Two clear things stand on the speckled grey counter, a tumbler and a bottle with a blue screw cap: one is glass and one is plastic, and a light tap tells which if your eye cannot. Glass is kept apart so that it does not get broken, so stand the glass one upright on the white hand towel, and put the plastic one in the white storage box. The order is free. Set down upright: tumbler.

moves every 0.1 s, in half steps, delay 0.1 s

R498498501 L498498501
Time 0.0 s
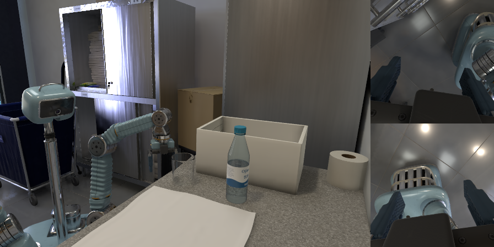C514 R328625403500600500403500476094e292600466 L475618511500600500403500475094e407595528

R498492501 L498492501
R498480501e500482500 L498480501e500482500
R500464503e498464501 L500464503e500464500
R500450503e500454500 L500450503e500454500
R498442501e505456496 L498442501e506456498
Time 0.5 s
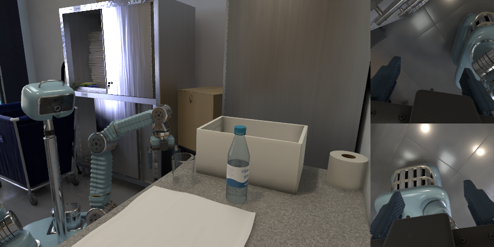C514 R328620403500600500403500476094e292596465 L475613511500600500403500476094e407592528

R500444500e505458496 L500446500e504458499
R500452500e502458499 L500452503e502458499
R498456501e498458501 L500456503e500458500
R500458503e497458502 L498458501e498458501
R500464503e495458504 L498464501e494458502
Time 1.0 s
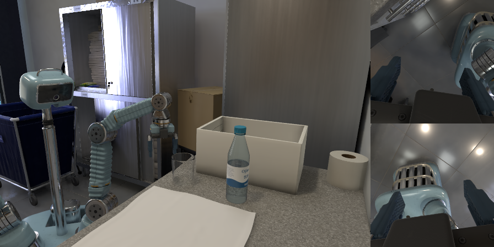C514 R328607403500600500403500476094e292585465 L475600511500600500403500476094e408580528

R498476501e495464506 L498476501e491464501
R498490501
hold
hold
hold
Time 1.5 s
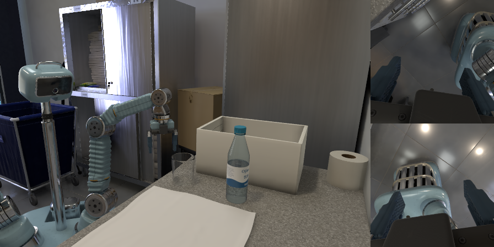C514 R328604403500600500403500476094e292578466 L475597510500600500403500476094e406574528

hold
L509498479494492492500
L519498454490482483500
L520496442486476478500
L516492440484476477500
L508490440480476475500
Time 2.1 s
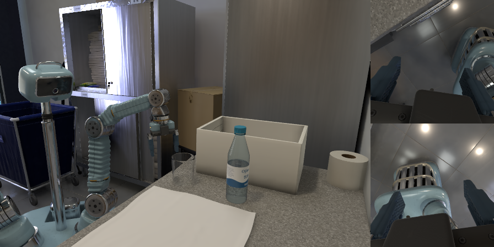C514 R328603403500600500403500476094e292578466 L479597503510599495406507465094e405574527

L504490443479478474500
L500488448475480476500
L498486452472482478500e449506497
L497486455470484479500
L497488458469486481500
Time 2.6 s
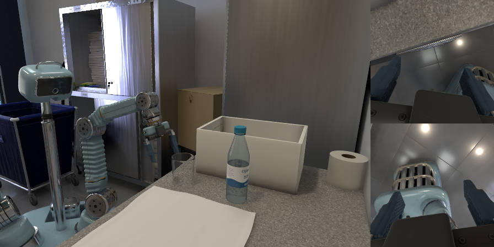C514 R328603403500600500403500476094e292578466 L480595488532593480418517446094e394574527

L500488458467488482500
L503488456464490484500
L509488451462492485500
L516488447462492488500
L530490442467494492500
